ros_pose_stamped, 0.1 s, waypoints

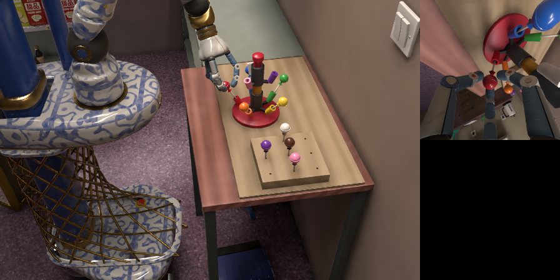R 430 17 110, 29 -47 -83, 64 -56 53, 27, tips 0 -22 146, 20 11 146, -17 10 146. Base. Camera 390 -1074 916, -1 73 -69, 100 -2 -4
pose: {position: {x: 0.4299, y: 0.0166, z: 0.1096}, orientation: {x: 0.881, y: 0.376, z: 0.045, w: 0.284}}
gripper: {position: 0.0271}
thumb: {thumb_x: 0.0000, thumb_y: -0.0215, thumb_z: 0.1460}
index: {index_x: 0.0202, index_y: 0.0110, index_z: 0.1460}
middle: {middle_x: -0.0173, middle_y: 0.0101, middle_z: 0.1460}
base: {forward: 0.0000, left: 0.0000, turn_left: 0.000}

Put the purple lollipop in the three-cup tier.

pose: {position: {x: 0.4300, y: 0.0186, z: 0.1116}, orientation: {x: 0.881, y: 0.376, z: 0.045, w: 0.284}}
gripper: {position: 0.0375}
thumb: {thumb_x: 0.0000, thumb_y: -0.0267, thumb_z: 0.1465}
index: {index_x: 0.0233, index_y: 0.0130, index_z: 0.1460}
middle: {middle_x: -0.0227, middle_y: 0.0138, middle_z: 0.1465}
base: {forward: 0.0000, left: 0.0003, turn_left: 0.000}
